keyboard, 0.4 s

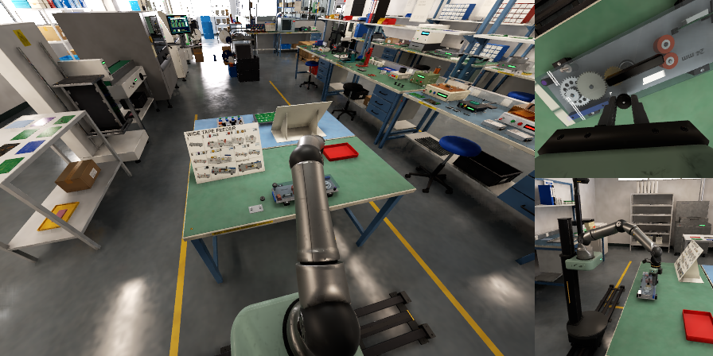R 235 695 725, 0 100 0, -100 0 9, 25. Base. Camera 1566, 0 70 72, 100 0 0

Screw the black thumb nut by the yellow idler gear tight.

> q34 z15
